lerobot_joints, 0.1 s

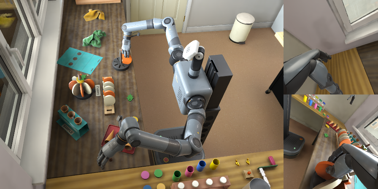R joints 91 112 -112 84 150 -75 -98, 394 -555 131, 0 2 -100, 35 94 2, 6, tips 17 34 123, 24 56 125, 6 56 125, -14 43 56. L joints 77 87 -40 70 -106 90 -156, 603 452 426, 0 0 -100, -91 -42 0, 96, tips 17 13 122, 29 -106 123, 6 -107 125, -18 -107 121. Torso joints 612. Base. Camera 566 969 1541, -12 -61 -78, -99 16 3
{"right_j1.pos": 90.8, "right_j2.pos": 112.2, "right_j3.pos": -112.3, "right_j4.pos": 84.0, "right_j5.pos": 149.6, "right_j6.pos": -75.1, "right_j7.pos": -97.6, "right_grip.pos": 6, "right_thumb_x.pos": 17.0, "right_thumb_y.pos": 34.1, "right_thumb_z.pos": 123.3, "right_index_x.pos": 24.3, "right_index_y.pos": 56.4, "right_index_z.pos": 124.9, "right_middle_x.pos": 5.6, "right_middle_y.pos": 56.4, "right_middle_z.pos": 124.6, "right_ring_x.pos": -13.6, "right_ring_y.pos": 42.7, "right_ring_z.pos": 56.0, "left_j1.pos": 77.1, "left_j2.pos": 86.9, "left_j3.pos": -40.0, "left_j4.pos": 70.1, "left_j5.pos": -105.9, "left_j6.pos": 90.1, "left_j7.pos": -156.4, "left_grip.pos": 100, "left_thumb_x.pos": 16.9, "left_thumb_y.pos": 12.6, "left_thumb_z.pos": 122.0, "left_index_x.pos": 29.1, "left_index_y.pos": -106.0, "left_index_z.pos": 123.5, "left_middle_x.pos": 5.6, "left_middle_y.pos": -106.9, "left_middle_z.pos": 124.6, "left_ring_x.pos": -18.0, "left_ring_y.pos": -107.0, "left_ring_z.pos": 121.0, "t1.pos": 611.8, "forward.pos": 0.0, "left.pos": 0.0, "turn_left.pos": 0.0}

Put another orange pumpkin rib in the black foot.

{"right_j1.pos": 90.8, "right_j2.pos": 112.0, "right_j3.pos": -112.4, "right_j4.pos": 83.9, "right_j5.pos": 149.8, "right_j6.pos": -75.2, "right_j7.pos": -97.7, "right_grip.pos": 8, "right_thumb_x.pos": 17.0, "right_thumb_y.pos": 33.1, "right_thumb_z.pos": 123.3, "right_index_x.pos": 24.3, "right_index_y.pos": 58.4, "right_index_z.pos": 124.8, "right_middle_x.pos": 5.6, "right_middle_y.pos": 58.4, "right_middle_z.pos": 124.6, "right_ring_x.pos": -13.4, "right_ring_y.pos": 42.3, "right_ring_z.pos": 56.4, "left_j1.pos": 77.1, "left_j2.pos": 86.9, "left_j3.pos": -40.1, "left_j4.pos": 70.1, "left_j5.pos": -105.9, "left_j6.pos": 90.2, "left_j7.pos": -156.4, "left_grip.pos": 100, "left_thumb_x.pos": 16.8, "left_thumb_y.pos": 12.6, "left_thumb_z.pos": 122.0, "left_index_x.pos": 29.1, "left_index_y.pos": -106.0, "left_index_z.pos": 123.5, "left_middle_x.pos": 5.6, "left_middle_y.pos": -106.9, "left_middle_z.pos": 124.6, "left_ring_x.pos": -18.0, "left_ring_y.pos": -107.0, "left_ring_z.pos": 121.0, "t1.pos": 611.7, "forward.pos": 0.0, "left.pos": 0.0, "turn_left.pos": 0.0}
